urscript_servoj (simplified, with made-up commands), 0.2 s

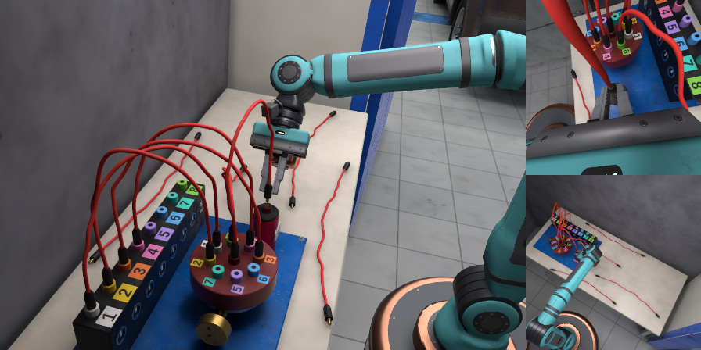R joints 6 -5 110 43 77 82, 621 86 168, 11 65 -75, 99 -16 0, 14. Base. Camera 600 834 704, 4 -83 -56, -99 -10 7
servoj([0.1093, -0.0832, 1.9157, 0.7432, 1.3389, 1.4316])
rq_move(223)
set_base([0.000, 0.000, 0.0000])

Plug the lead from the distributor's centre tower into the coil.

servoj([0.1087, -0.0793, 1.9344, 0.7463, 1.3217, 1.4166])
rq_move(255)
set_base([0.000, 0.000, 0.0001])
